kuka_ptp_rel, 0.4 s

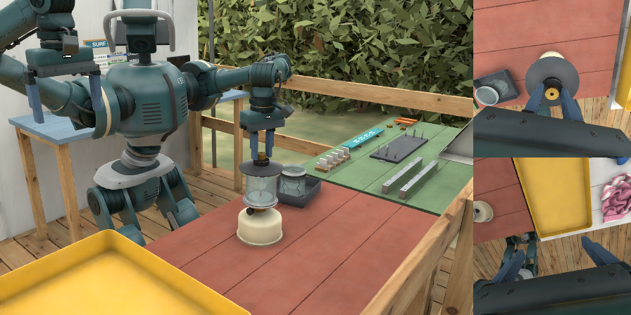R joints -4 123 30 89 -55 111 -164, 349 -425 429, 0 0 -100, 0 -100 0, 110. L joints 106 12 -93 76 105 -94 44, 493 12 249, 0 0 -100, -34 -94 0, 33. Torso joints 368. Base. Camera 1115 -795 632, -62 70 -36, 75 66 0

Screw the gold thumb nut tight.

R: PTP_REL {A1 0.00, A2 -0.11, A3 -0.06, A4 0.21, A5 -0.07, A6 -0.13, A7 0.09}
L: PTP_REL {A1 1.99, A2 -0.15, A3 -3.16, A4 -0.21, A5 2.82, A6 2.05, A7 45.46}
SET_torso({t1 1.2})
